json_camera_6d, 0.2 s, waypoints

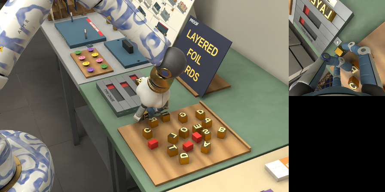R -2 39 1166, -25 47 85, 47 82 -31, 35, tips 0 28 102, 21 12 146, -21 12 146. Base. Camera 689, -4 -84 -54
{"arm": {"position": [-0.002, 0.039, 1.166], "rotation": [0.845, -0.319, 0.430, 0.471, 0.825, -0.313], "gripper": 0.035, "thumb": [0.000, 0.028, 0.102], "index": [0.021, 0.012, 0.146], "middle": [-0.021, 0.012, 0.146]}, "base": [0.000, 0.000, 0.000]}

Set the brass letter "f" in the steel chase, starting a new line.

{"arm": {"position": [-0.003, 0.039, 1.167], "rotation": [0.845, -0.320, 0.429, 0.471, 0.824, -0.314], "gripper": 0.034, "thumb": [0.000, 0.028, 0.102], "index": [0.019, 0.011, 0.147], "middle": [-0.018, 0.010, 0.147]}, "base": [0.000, 0.000, 0.000]}
